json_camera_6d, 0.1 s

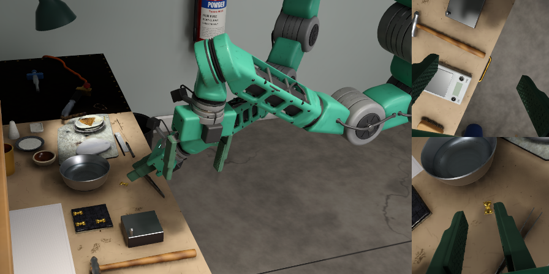R -184 90 1390, -78 44 44, 20 -49 85, 34. L -25 62 1114, -19 82 55, 88 -11 47, 104. Base. Camera 839, 6 -86 -51
{"right": {"position": [-0.184, 0.090, 1.390], "rotation": [-0.589, -0.753, -0.294, 0.200, -0.488, 0.850], "gripper": 0.034}, "left": {"position": [-0.025, 0.062, 1.114], "rotation": [-0.441, -0.568, 0.695, 0.878, -0.112, 0.466], "gripper": 0.104}, "base": [0.000, 0.000, 0.000]}

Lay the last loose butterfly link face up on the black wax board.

{"right": {"position": [-0.178, 0.086, 1.405], "rotation": [-0.564, -0.781, -0.268, 0.259, -0.475, 0.841], "gripper": 0.034}, "left": {"position": [-0.025, 0.062, 1.114], "rotation": [-0.441, -0.567, 0.695, 0.878, -0.111, 0.466], "gripper": 0.104}, "base": [0.000, 0.000, 0.000]}
